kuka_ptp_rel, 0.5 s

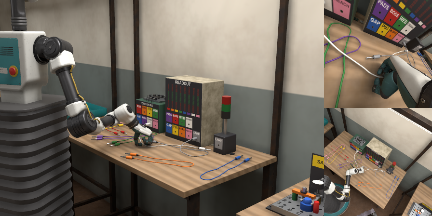R joints -16 25 104 -8 -66 68, 348 -425 845, 6 4 -100, 60 -80 0, 5, tips 17 30 106, 18 57 108, 6 43 74, -10 40 66, -21 39 60. Torso joints 457. Base. Camera -1294 -1184 1435, 91 36 -21, 37 -93 0

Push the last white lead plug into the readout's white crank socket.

GRIP(0.0)
SET_thumb({thumb_x 1.3, thumb_y 9.4, thumb_z -3.0})
SET_index({index_x 1.7, index_y -6.4, index_z -3.2})
SET_middle({middle_x 0.1, middle_y -0.3, middle_z -2.2})
SET_ring({ring_x 0.1, ring_y 0.0, ring_z -2.1})
SET_little({little_x -0.2, little_y 0.0, little_z -2.1})
